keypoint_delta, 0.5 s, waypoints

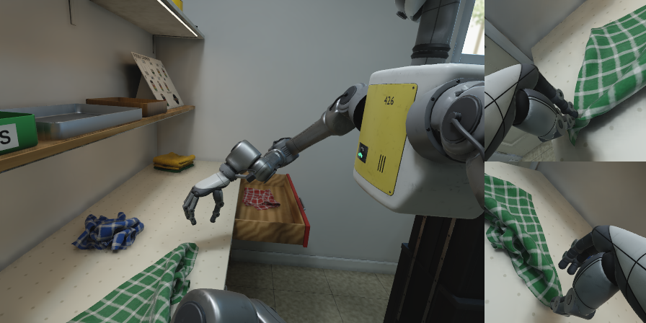R -92 390 745, -8 100 -3, -94 -9 -34, 44, tips 14 21 134, 25 80 136, 6 81 135, -11 81 131. L -128 463 270, -3 100 0, 100 3 -9, 0, tips 18 -49 132, 27 -58 137, 4 -51 134, -11 -51 131. Base. Camera 1313, 2 26 97, 100 -7 0

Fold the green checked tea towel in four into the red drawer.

R500500500496500499505500502t500500500m500499500r500499500 L460494497497501500497500501t504469482i492526487m501508495r500499500 B500500500
